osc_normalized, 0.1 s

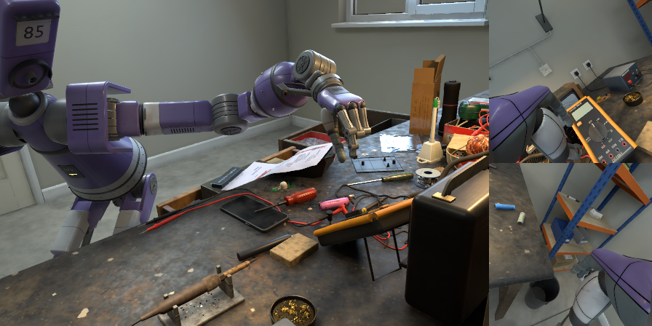R 521 16 104, 0 0 -100, 100 0 0, 96, tips 15 -12 123, 21 106 124, 4 106 125, -13 107 122. L 327 772 152, 43 16 -89, -81 -36 -46, 19, tips 15 -23 124, 15 -70 125, 7 -44 75, -10 -40 66. Camera 1017 722 421, -91 -19 -37, -16 98 -9

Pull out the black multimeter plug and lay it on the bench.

[0.000, 0.000, 0.000, 0.000, 0.000, 0.000, -1.00, 0.000, 0.000, 0.000, 0.000, 0.000, 0.000, 0.000, 0.000, 0.000, 0.000, 0.000, 0.000, -0.060, -0.072, 0.022, -0.027, 0.037, -0.048, 0.61, 0.000, 0.000, 0.000, 0.000, 0.000, 0.000, 0.000, 0.000, 0.000, 0.000, 0.000, 0.000]
